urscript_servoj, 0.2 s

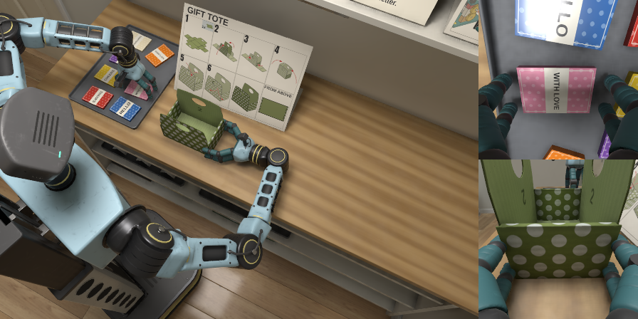R joints 36 32 -42 73 126 -82 -2, 463 -58 833, -25 95 -17, 97 26 0, 103, tips 19 -58 131, 19 61 131, -19 60 132, -19 -58 132. L joints 109 65 -119 113 -87 76 155, 434 288 828, -1 0 -100, -34 94 1, 98, tips 19 57 131, 19 -57 131, -19 -57 131, -19 57 132. Torso joints 603. Base. Camera 69 -489 1929, 32 27 -91, 66 -75 1
servoj([0.6348, 0.5616, -0.7375, 1.2688, 2.2048, -1.4252, -0.0372]) # right
rq_move(19) # right
set_thumb([0.019, -0.058, 0.131]) # right
set_index([0.019, 0.061, 0.131]) # right
set_middle([-0.019, 0.060, 0.132]) # right
set_ring([-0.019, -0.058, 0.132]) # right
servoj([1.8953, 1.1406, -2.0771, 1.9643, -1.5265, 1.3327, 2.6992]) # left
rq_move(31) # left
set_thumb([0.019, 0.057, 0.131]) # left
set_index([0.019, -0.057, 0.131]) # left
set_middle([-0.019, -0.057, 0.131]) # left
set_ring([-0.019, 0.057, 0.132]) # left
set_torso([0.603])
set_base([0.000, 0.000, 0.0000])

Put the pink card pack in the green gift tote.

servoj([0.6338, 0.5599, -0.7380, 1.2634, 2.2039, -1.4257, -0.0413]) # right
rq_move(54) # right
set_thumb([0.019, -0.028, 0.134]) # right
set_index([0.019, 0.016, 0.132]) # right
set_middle([-0.019, 0.016, 0.132]) # right
set_ring([-0.019, -0.018, 0.132]) # right
servoj([1.8843, 1.1255, -2.1074, 1.9582, -1.5436, 1.2904, 2.7087]) # left
rq_move(55) # left
set_thumb([0.019, 0.053, 0.131]) # left
set_index([0.019, -0.053, 0.131]) # left
set_middle([-0.019, -0.052, 0.131]) # left
set_ring([-0.019, 0.053, 0.131]) # left
